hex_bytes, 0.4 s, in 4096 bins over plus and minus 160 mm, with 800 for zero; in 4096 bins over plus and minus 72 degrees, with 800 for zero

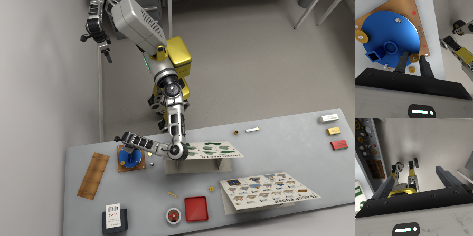R -395 999 794, 0 100 0, -40 0 92, 110. L -238 1263 293, 1 100 0, 44 0 90, 31. Base. Camera 1329, 1 93 36, 100 -2 0

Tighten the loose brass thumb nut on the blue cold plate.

8008008008008008000008008008007FE7FC30CB87800800800
